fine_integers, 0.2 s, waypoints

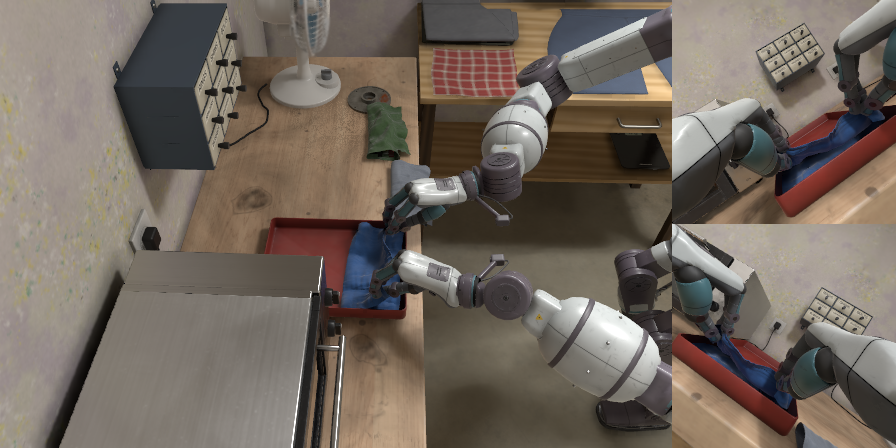R 784 126 887, 66 16 -73, 71 18 68, 0, tips 21 51 153, 30 63 155, 5 59 154. L 802 289 885, 65 -13 -75, -73 15 -67, 0, tips 20 -47 154, 31 -62 155, 6 -60 155. Base. Camera 791 1004 1855, 9 -67 -74, -100 -9 -4
78356,12624,88686,15729,20238,7868,0,2123,5134,15309,3042,6280,15461,548,5936,15400,80166,28920,88498,-16234,19999,-7614,0,2006,-4725,15388,3065,-6232,15484,591,-6007,15463,0,0,0

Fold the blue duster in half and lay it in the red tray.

77793,12549,88591,15187,20545,8259,0,2360,7266,14468,2900,4925,14872,636,5292,15027,79903,28809,88265,-16148,19886,-7774,0,2384,-7204,14483,2899,-4639,14832,673,-5335,15115,18,-16,1
